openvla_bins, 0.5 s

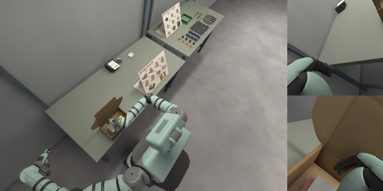R -271 261 1170, -25 61 75, -78 -58 21, 75, tips 12 -7 104, 17 81 106, 4 81 105. L -633 424 928, -11 48 87, 14 88 -46, 81, tips 12 10 103, 18 -87 105, 3 -90 106. Base. Camera 2045, 11 -48 -87

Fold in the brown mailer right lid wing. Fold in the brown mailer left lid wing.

151 112 101 140 95 92 254 129 128 128 128 130 128 128 130 128 128 128 128 128 128 128 255 128 128 128 128 128 128 128 128 128 128 128 128
